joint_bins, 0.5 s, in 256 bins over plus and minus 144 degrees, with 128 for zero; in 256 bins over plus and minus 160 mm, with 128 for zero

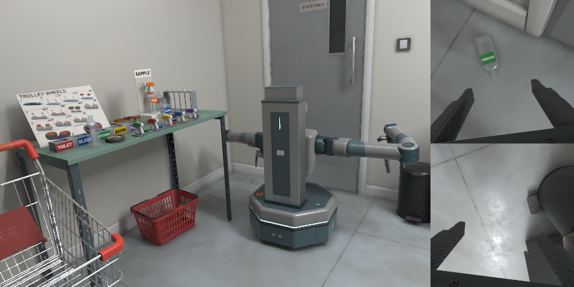R joints 84 103 -73 128 -88 107 -35, 297 -593 423, -10 -17 -98, 86 -50 0, 126. L joints 79 67 -101 109 -126 72 -95, 585 494 213, 28 27 -92, 56 -83 -7, 99. Torso joints 94. Base. Camera -1966 -726 1222, 80 54 -26, 54 -84 -8

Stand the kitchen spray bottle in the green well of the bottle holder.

128 128 128 128 128 128 128 252 117 124 127 115 114 116 141 185 128 128 128 128
